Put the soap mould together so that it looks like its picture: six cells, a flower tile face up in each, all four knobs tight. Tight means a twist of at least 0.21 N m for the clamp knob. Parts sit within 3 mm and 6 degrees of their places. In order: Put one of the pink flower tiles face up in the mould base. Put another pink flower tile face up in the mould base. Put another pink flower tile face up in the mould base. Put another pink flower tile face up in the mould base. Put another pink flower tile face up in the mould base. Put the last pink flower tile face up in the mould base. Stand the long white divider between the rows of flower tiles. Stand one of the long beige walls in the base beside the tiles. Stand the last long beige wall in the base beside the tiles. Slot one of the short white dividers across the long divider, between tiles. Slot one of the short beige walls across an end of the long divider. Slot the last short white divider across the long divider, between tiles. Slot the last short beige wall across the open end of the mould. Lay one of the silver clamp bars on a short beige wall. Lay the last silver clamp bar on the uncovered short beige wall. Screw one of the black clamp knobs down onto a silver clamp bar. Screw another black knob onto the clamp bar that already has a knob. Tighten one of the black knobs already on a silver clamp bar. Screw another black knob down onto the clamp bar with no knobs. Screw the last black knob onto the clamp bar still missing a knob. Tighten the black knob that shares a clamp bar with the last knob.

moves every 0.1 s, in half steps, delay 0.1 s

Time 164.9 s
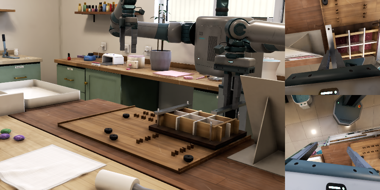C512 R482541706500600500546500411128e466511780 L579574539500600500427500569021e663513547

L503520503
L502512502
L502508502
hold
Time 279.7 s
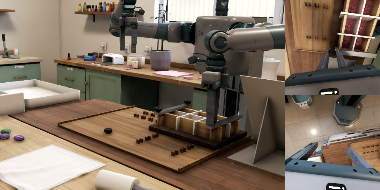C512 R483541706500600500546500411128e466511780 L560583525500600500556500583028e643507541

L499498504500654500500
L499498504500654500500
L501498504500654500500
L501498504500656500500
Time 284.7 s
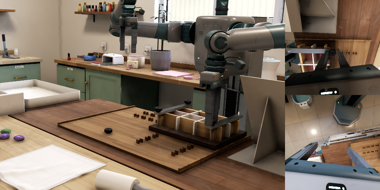C512 R483541706500600500546500411128e466510780 L560583526500600500463500407036e643506541

hold
L502496502500486500500
hold
hold
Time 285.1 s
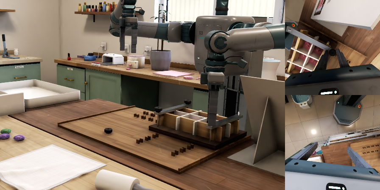C512 R483541706500600500546500411128e466510780 L560583526500600500489500401036e644507541

hold
L501498504500500500464
hold
hold
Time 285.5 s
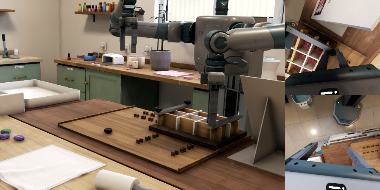C512 R483541706500600500546500411128e466510780 L560583526500600500489500401028e644507541

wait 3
L502496502500508500500e492490500
L502496502500546500500
L502496502500592500500
L502498502500630500500
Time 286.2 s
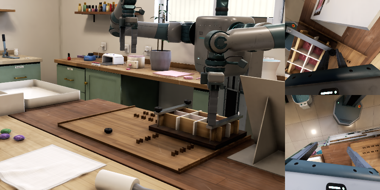C512 R483541706500600500546500411128e466511780 L560583526500600500478500402028e643506541

L502498502500646500500
L502498502500652500500e496500499
L502498502500654500500
L502498502500654500500
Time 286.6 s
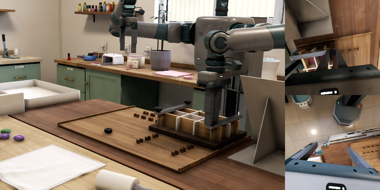C512 R483541706500600500546500411128e466511780 L560583526500600500416500446028e643507541

L501498504500654502500e496498499
L502498502500654502500
L502498502500654502500
L502498502500654502500
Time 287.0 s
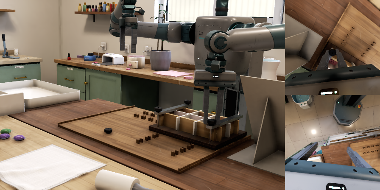C512 R482541706500600500546500411128e466511780 L560583526500600500404500527028e643507541

L502498502500654502500e498500500
L501498504500654502500
L499498504500656502500
L499498504500656502500
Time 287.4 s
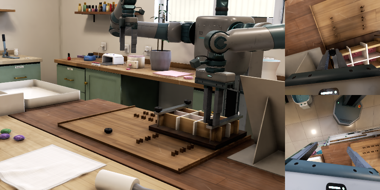C512 R482541706500600500546500411128e466510780 L560583526500600500456500590028e644507541

L501498504500654500500e494496501
L502498502500654500500
L502498502500654500500
L502498502500654500500
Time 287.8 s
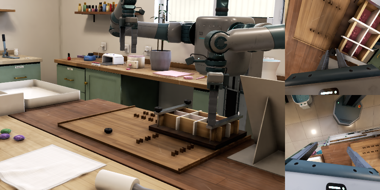C512 R483541706500600500546500411128e466511780 L560583526500600500538500593028e644507541

L502498502500654500500
L502498502500654500500e494496499
L502498502500654502500
L501498504500654502500
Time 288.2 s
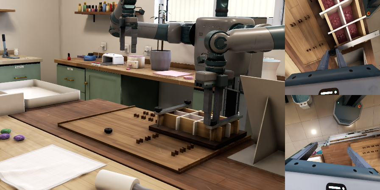C512 R483541706500600500546500411128e466511780 L560583526500600500594500534028e643507541

L501498504500656502500
L501498504498656502500
L501498504500654502500e498500500
L501498504500654502500
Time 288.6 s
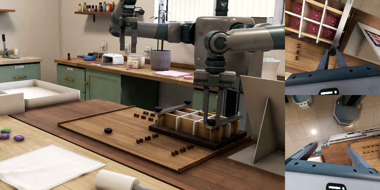C512 R482541706500600500546500411128e466511780 L560583526500600500587500452028e644508541

L501498504500646500500
L501498504500608500500
L501498504500562500500
hold
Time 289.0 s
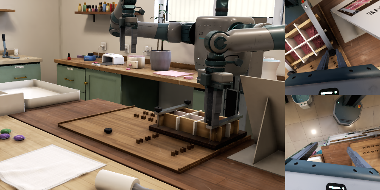C512 R483541706500600500546500411128e466511780 L560583526500600500533500406028e643508541

hold
hold
hold
L502498502500500500514
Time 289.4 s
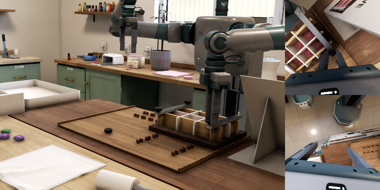C512 R483541706500600500546500411128e466511780 L560583526500600500527500404028e643508541

L502498502500500500508
hold
L500496502
hold
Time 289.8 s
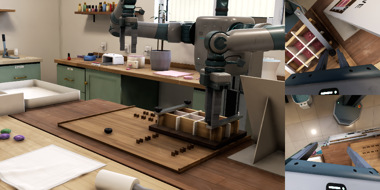C512 R483541706500600500546500411128e466511780 L560583526500600500527500404036e643508541

hold
L502496502500474502500
L502498502500430502500e496490501
L502498502500386500500
L502498502500360500500
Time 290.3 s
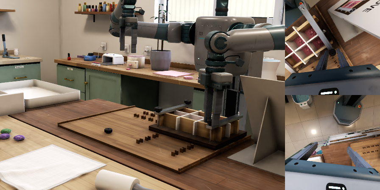C512 R483541706500600500546500411128e466511780 L560583526500600500553500415036e644507541

L500496502500350500500
L502498502500348500500
L502498502502346500500
L502498502502346500500e494496499
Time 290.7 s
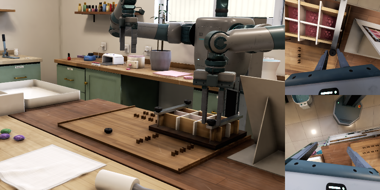C512 R482541706500600500546500411128e466511780 L560583526500600500598500481036e644508541

L502496502500346500500
L501496504500346500500
L501498504500346500500
L501498504500346500500e496498499
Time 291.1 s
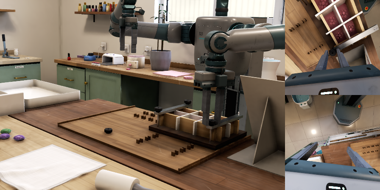C512 R483541706500600500546500411128e466511780 L560583526500600500586500552036e643507541

L502498502500346500500
L502496502500346500500
L502496502500346500500e496496499
L502496502500346500500
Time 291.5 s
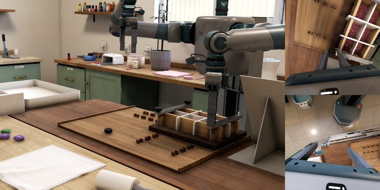C512 R483541706500600500546500411128e466511780 L560583526500600500508500600036e643507541

L500498502500346500500
L500498502500346500500e492492500
L500498502500346500500
L502496502500346500500
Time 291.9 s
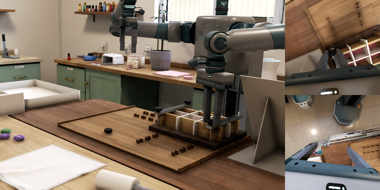C512 R483541706500600500546500411128e466511780 L560583526500600500431500572036e643507541

L502496502500346500500
L502498502500346500500
L502498502500346500500e496496499
L502498502500346500500
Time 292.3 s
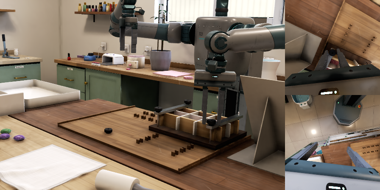C512 R483541706500600500546500411128e466511780 L560583526500600500400500497036e644507541

L502496502500346500500
L501498504500346500500e490492500
L501498504500346500500
L500496502500346500500
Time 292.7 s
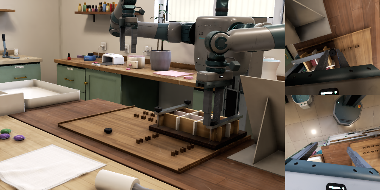C512 R483541706500600500546500411128e466511780 L560583526499600500436500423036e644506542

L500496502500370500500
L502496502500414498500
hold
hold
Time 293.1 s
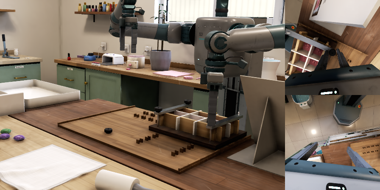C512 R483541706500600500546500411128e466511780 L560583526500600500487500401036e643506542

hold
hold
L502498502500500502464
hold
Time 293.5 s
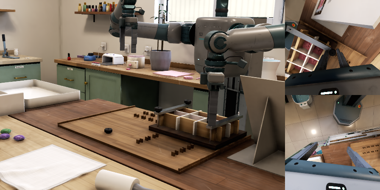C512 R483541706500600500546500411128e466511780 L560583526500600500489500401029e643506542

hold
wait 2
L502498502500500500500
L502498502500508500500
L502498502500548500500
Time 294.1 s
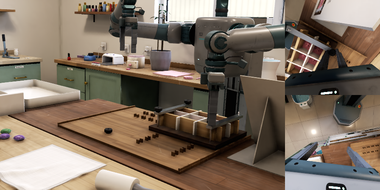C512 R482541706500600500546500411128e466511780 L560583526500600500489500401029e643506542

L502498502500592500500e494496499
L502498502500630500500
L502498502500646500500
L502498502500652500500
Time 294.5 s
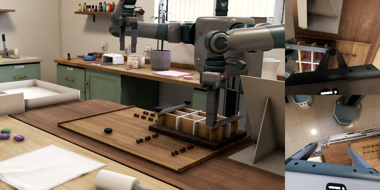C512 R482541706500600500546500411128e466511780 L560583526500600500436500423029e643506541

L502498502500654500500e496500499
L502498502500654502500
L502498502500654502500
L502498502500654502500e498500500
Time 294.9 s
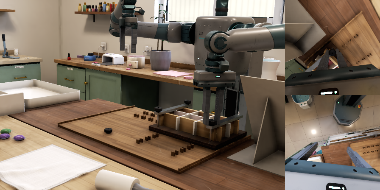C512 R482541706500600500546500411128e466511780 L560583526500600500400500496029e643507541

L502498502500654502500
L500498502500654502500
L500498502500654502500e498500500
L500498502500654502500
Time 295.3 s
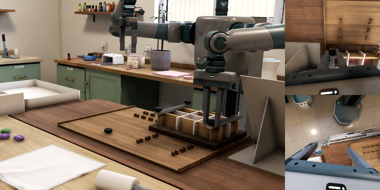C512 R483541706500600500546500411128e466511780 L560583526500600500430500572029e643507541

L500498502500654502500
L500498502500654502500e498500500
L500498502500654502500
L500498502500654502500
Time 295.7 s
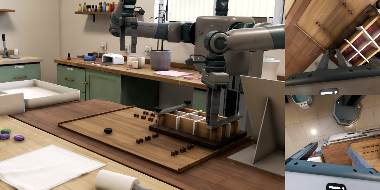C512 R483541706500600500546500411128e466511780 L560583526500600500507500600029e643507541

L500498502500654500500
L501498504500654500500e498500500
L501498504500654500500
L501498504500654500500
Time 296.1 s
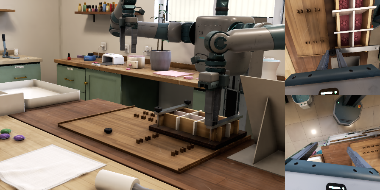C512 R483541706500600500546500411128e466510780 L560583526500600500579500561029e643507541

L501498504500654500500e492494500
L501498504500654500500
L501498504500648500500
L501498504500608500500
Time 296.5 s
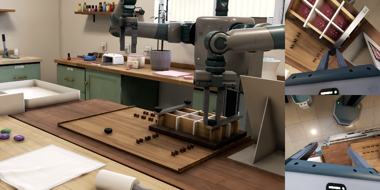C512 R483541706500600500546500411128e466511780 L560583526500600500598500483029e643507541

L501498504500562500500
hold
hold
hold
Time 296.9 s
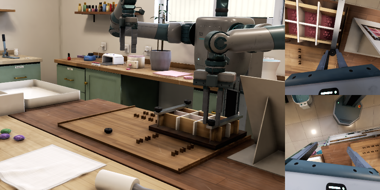C512 R483541706500600500546500411128e466511780 L560583526500600500590500457029e643508541

hold
L501498504500500500514
L501498504500500500513
hold
hold
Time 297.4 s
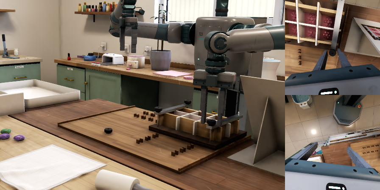C512 R483541706500600500546500411128e466511780 L560583526500600500590500456043e643508541

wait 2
L500490502
L502476502
L500456502
L497438503
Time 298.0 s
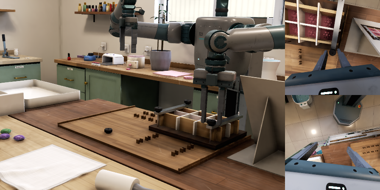C512 R482541706500600500546500411128e466511780 L560581526500600500590500456042e644507541

L479432510500496500500
L453438520500488500500
L415450534500474500500
L381464546500460500500e384454495
